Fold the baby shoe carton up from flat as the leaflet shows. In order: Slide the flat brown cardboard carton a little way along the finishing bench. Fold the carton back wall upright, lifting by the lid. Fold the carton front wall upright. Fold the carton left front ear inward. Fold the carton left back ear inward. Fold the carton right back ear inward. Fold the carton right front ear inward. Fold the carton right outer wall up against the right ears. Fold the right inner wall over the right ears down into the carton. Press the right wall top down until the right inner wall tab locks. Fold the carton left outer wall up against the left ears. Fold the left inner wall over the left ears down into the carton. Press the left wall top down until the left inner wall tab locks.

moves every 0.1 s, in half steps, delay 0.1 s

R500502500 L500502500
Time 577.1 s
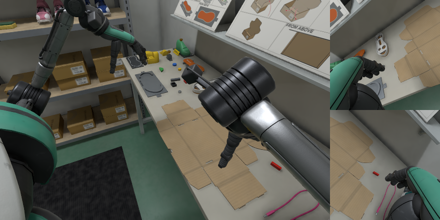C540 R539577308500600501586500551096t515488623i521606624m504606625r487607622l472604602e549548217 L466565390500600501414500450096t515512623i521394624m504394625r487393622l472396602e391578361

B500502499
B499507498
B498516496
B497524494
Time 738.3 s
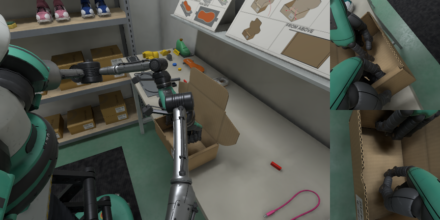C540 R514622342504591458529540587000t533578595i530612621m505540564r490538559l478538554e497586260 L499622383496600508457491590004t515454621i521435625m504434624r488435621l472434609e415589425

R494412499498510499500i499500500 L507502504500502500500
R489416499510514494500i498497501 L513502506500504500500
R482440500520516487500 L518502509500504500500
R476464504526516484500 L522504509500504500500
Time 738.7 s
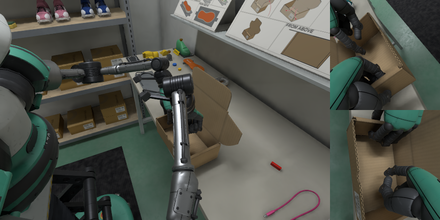C540 R512607342503592461536535586000t533578595i529611621m505540564r490538559l478538554e498582260 L501622384497600508459491591004t515454621i521435625m504434624r488435621l472434609e417589424

R470476512529516481500 L522502509500504500500
R461488521531516482500 L522502511500504500500t502482492i499516495r500504499l500501500
R449498531531516482500e495514493 L518502509
R435506546526514484500 L514504507500502500500
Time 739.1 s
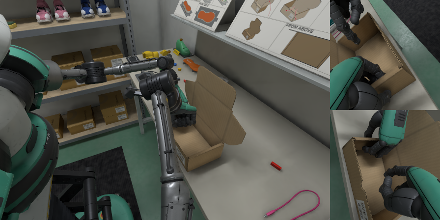C540 R506603346512597480549512586000t533578595i529610621m505540564r490538559l478538554e497584256 L505622386496600508462491592004t515454622i521434625m504434624r488435621l472435609e421589422

R429514563522510486500 L511502505
R441526580513506491500
R461536584
R483528558
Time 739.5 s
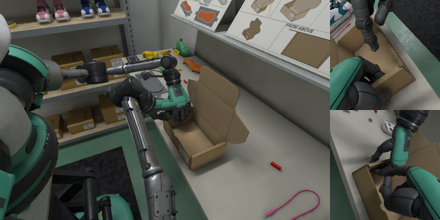C540 R494606360519598491556497583000t533578595i529610621m505540564r490538559l478538554e496588269 L507622387497600508462491592004t515454622i521434625m504434624r487435621l472435609e422588421

hold
hold
hold
Lt501482492i500517494m501506499r500504498
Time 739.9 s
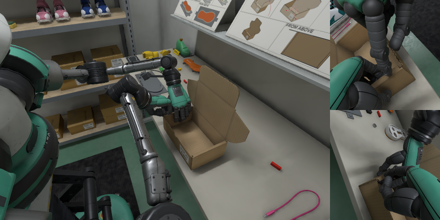C540 R493608365519598491556497583000t533578595i529610621m505540564r490538559l478538554e495588271 L507622387497600508462491592004t515454622i521434625m504434624r487435621l472435609e422588421

hold
L497502501
L498502499t501481491i499518494m500507498l501502500
hold
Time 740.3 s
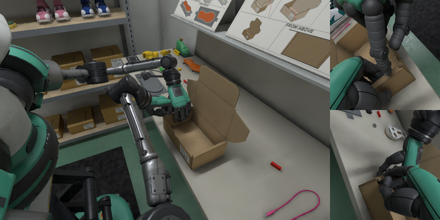C540 R493608365519598491555497583000t533578595i529610621m505540564r490538559l478538554e495588271 L507622387497600508462491592004t515454622i521435625m504435624r487436620l472435609e422589421

hold
R503508495500496500500 Lt500486494i500513496m500505498r501502499
R507516490500492500500 Lt499490496i500511497m500504499l500499500
R504520491 Lt499492497i500510497m501503499r500501500
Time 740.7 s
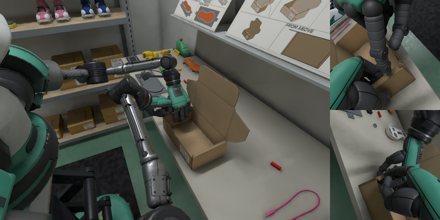C540 R493609364520598492553497585000t533578595i529610621m505540564r490538559l478538554e495589269 L507622387497600508462491592005t515454623i521435625m504435625r488436620l473437609e422589421

R501520494 Lt499493497m501502499
R497518496 Lt499494498i500509497
R497518496i500499500 Lr500501500
R498522495 Ll500501500
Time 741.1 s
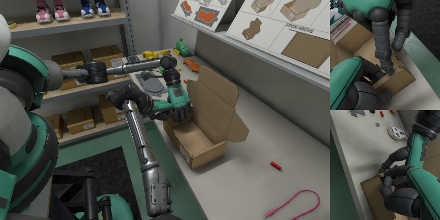C540 R493612363520598493552495585000t533578595i528613620m505540564r490538559l478538554e495590267 L507622386497600508462491592006t515455623i521435625m505435625r487436620l473436609e422589421

R500524496i500496501 L500504500t500494498i500508498
R500526496496500503500
R500526496i501495502 L499506502m500501500
R501526494i502496502
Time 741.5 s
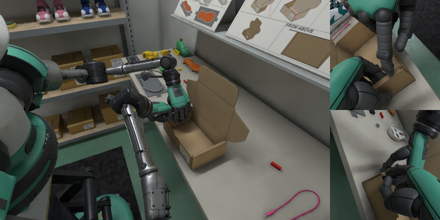C540 R493613363521598495552493585000t533578595i527616618m505540564r490538559l478538554e494591265 L507622386497600508462491592006t515456623i521435625m505435625r487436621l473437609e422589421

R502526496i503494503
Ri503492504
Ri503490504 Lt501494498
Ri503489505 Ll500501500
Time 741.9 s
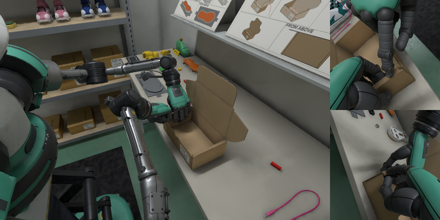C540 R493614363521598496552492585000t533578595i528618618m505540564r490538559l478538554e494592265 L506622386497600508462491592006t515456623i521435625m505435625r487436621l473437609e422589421

Ri503488505
Ri503487505
R503518499i503486506
R504510502i503485506
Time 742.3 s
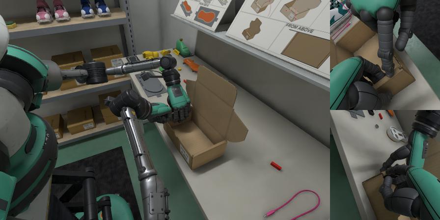C540 R493613363521598497552492585000t533578595i529616619m505540564r490538559l478538554e494592265 L507623386497600508462491592006t515456623i521435625m505435625r487436621l473438609e422589421

R503500504i503484506e506484519
R501490507i502483506e507480521
R500482504i501485505 L499504502t500497499i500504499r501500500
R501474498 L499500502t499500500i499500500m500499500r500499500
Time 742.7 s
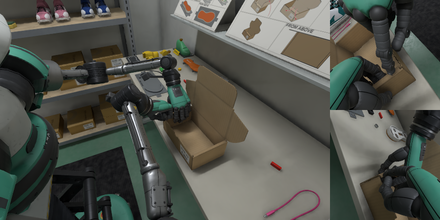C540 R493611364520598493552495585000t533578595i531602624m505540564r490538559l478538554e495589267 L507623386497600508462492592006t515456623i522435625m505435625r487436621l473438609e422589421

R509466478496498503500i499496501 Lt500501500i500499500l500499500
R519458447496494507500i498505498 Lt500502500i500498500m500498500r499498500l500498500
R534456421495490511500i498508497 Lt500502500i500498500m500497500r500497500l500497500
R547462414496488513500i499508497 Lt500503500i500497500m500497500r500497500l500496500
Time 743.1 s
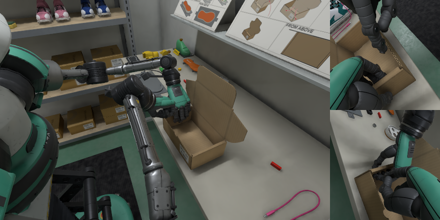C540 R497603355516598492549499587000t533578595i529602624m505540564r490538559l478538554e497586260 L507622387497600508462491592011t515458624i521433625m505433625r487434621l473436609e422589421

R558468417496484513500i500508497 L499490497t500514500i500492500m500492500r500491501l500491500
R568474424494484513500 L500470500t500522501i500487500m500487501r500488501l500489500
R572478426495484511500i500503499 L500444500i500491500m500490501r500489501l500490500
R569480422495484511500 L500422500i500497500m500496500r500495500
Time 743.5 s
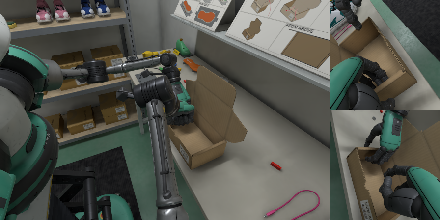C540 R509596339509599490539506592000t533578595i529610621m505540564r490538559l478538554e496583244 L507617387497600508462491592041t515477624i521421626m505421626r487422622l473425609e423587422

R565480418494482513500 L489410508498496499500t500505500i500502500m499501500r501500500
R560478414494484513500 L472412522493486496500i500503500m499503500r500503500
R554478413495484511500 L450424538489476495500i500503500m500504500r500503500
R549478413493486510500e489474454 L437436547489472495500e422478546
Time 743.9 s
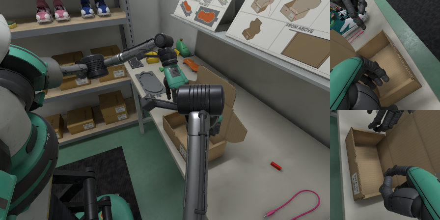C540 R522592321502599487527511596000t533578595i529610621m505540564r490538559l478538554e493579233 L502599390499600504454496589043t515481624i521424626m504423626r487423622l473423609e419582426

R547478412493486510500 L427448549492470498500
R547478407493486510500 L424456550496468500500
R538484427496488509500 L420468550497468501500
R519492460 L416478553499470502500
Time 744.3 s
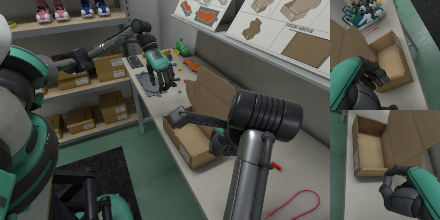C540 R530587304497599484517516597000t533578595i529610621m505540564r490538559l478538554e491575226 L487589400501600500436500577042t515482624i521425626m504425625r487424622l473423609e399577434

R504500491497498501500 L431488542499478502500
L463496522
hold
L503504499
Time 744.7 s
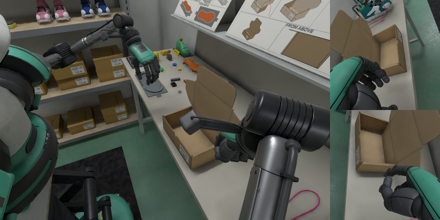C540 R531586303497598483516517597000t533578595i529610621m505540564r490538559l478538554e491575226 L477587405500600500429501570042t515482624i521425626m504425625r487424622l473423609e387573436

L503504499502500501500
hold
hold
hold
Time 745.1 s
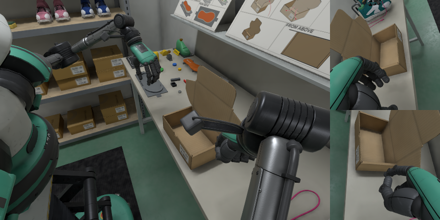C540 R531587303497598483516518597000t533578595i529610621m505540564r490538559l478538554e491575226 L478587405500600500429500570042t515482624i521425626m504425625r487424622l473423609e387573436

hold
hold
hold
hold
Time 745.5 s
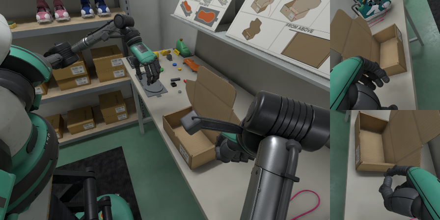C540 R531587303497598483516518597000t533578595i529610621m505540564r490538559l478538554e491575226 L478587405500600500429500570042t515482624i521425626m504425625r487424622l473423609e387573436

hold
hold
hold
hold
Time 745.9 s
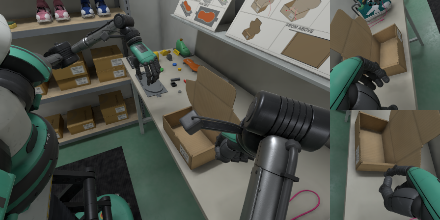C540 R531587303497598483516518597000t533578595i529610621m505540564r490538559l478538554e491575226 L478587405500600500429500570042t515482624i521425626m504425625r487424622l473423609e387573436

done
